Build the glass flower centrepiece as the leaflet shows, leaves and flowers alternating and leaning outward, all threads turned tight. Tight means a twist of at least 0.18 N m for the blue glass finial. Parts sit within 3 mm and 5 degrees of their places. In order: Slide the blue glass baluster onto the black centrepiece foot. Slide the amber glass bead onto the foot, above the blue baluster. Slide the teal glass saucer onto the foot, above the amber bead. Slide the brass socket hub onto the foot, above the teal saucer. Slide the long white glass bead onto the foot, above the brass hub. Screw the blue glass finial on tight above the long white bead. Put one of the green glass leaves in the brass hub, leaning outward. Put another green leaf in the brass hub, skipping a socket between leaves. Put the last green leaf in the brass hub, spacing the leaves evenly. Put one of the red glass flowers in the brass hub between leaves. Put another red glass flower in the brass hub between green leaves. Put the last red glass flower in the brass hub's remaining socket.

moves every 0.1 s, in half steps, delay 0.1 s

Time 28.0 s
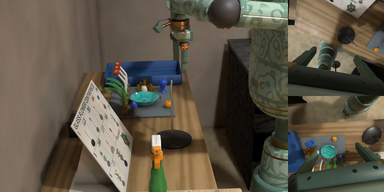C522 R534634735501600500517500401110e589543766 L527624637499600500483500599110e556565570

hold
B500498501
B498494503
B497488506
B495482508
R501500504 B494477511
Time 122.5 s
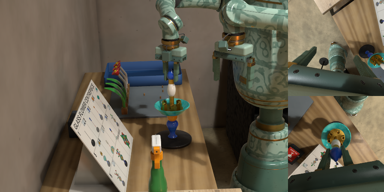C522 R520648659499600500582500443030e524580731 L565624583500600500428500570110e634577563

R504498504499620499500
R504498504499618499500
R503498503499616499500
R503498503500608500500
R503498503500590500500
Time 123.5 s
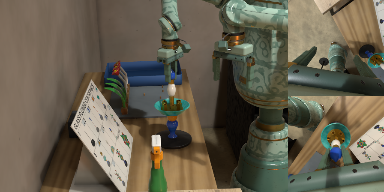C522 R520648659500600500441500419030e529566726 L564624583500600500428500570110e634577563

R503498500500500500511
hold
hold
hold
R500500503500486500500
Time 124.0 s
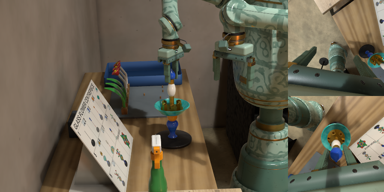C522 R521648659500600500441500419041e529566726 L565624583500600500428500570110e634577563

R500498503500464500500
R501498501500436500500
R500500500500412500500
R500500500500396500500
R500500500500388500500
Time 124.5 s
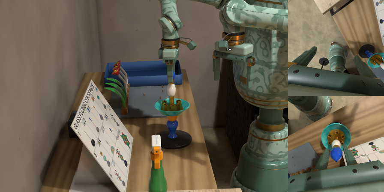C522 R521648659500600500491500400041e527570728 L565624583500600500428500570110e634577563

R501500501500384500500
R501500501500382500500
R501500501500382500500
R500500500501382501500
R500500500501382501500
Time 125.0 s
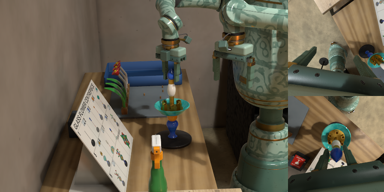C522 R521648660500600500583500445041e524580731 L565624583500600500428500570110e634577563

R501500501500384500500
R501500501500384500500
R501500501500382500500
R500500500500382500500
R500500500500382500500
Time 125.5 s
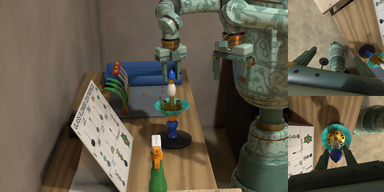C522 R520648660500600500588500548041e523590732 L565624583500600500428500570110e634577563

R501500501500382500500
R503498500499382501500
R501498499499382501500
R500500500501384501500
R501500501501384501500
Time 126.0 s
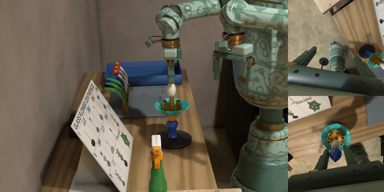C522 R520647659500600500498500600041e523599732 L565624583500600500428500570110e634577563

R501500501500382500500
R501500501500384500500
R500500500500388500500
R500500500500402500500e509532492
R500500500500424500500
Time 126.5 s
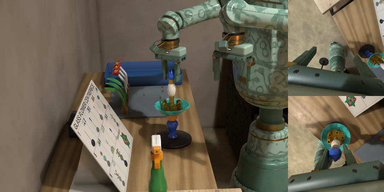C522 R520647659501600500412500548041e525607730 L565624583500600500428500570110e634577563

R501500501500450500484
R501498501500476500500
hold
R499498501499500501492
R499498501499514501500
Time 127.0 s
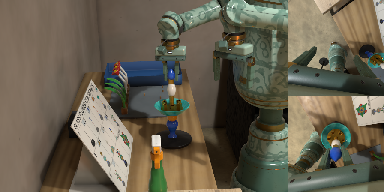C522 R521648659501600500402501518030e526611729 L565624583500600500428500570110e634578563

R499498501501538501500
R499498501501566501500
R499498501500590500500
R499498501500606500500e493472507
R499498501500616500500
